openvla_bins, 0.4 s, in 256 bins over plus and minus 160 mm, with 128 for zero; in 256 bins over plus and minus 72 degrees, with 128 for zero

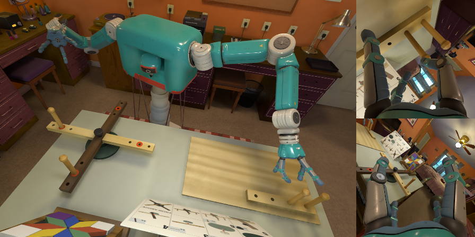R -548 -326 797, 43 72 -55, -90 32 -29, 126, tips 0 -73 123, 72 0 123, 0 72 123, -72 0 123. L 412 213 618, 10 99 -6, 98 -9 20, 32, tips 0 23 123, 91 0 113, 0 -23 123, -95 0 110. Base. Camera 1510, 8 -69 -72

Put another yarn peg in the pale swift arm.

128 128 128 128 128 128 255 128 128 128 128 128 128 128 128 128 128 128 128 144 151 133 128 127 127 64 128 128 128 128 128 128 128 128 128 128 128 128 128 128 128
